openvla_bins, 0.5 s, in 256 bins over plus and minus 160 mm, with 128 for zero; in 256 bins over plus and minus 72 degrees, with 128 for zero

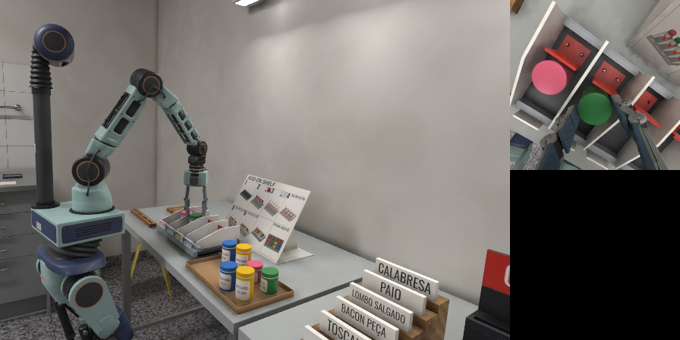R -260 183 1505, -5 99 14, 100 6 -7, 56. Base. Camera 1382, 5 -99 -14

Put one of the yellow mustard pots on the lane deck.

129 116 124 128 128 128 108 128 128 128
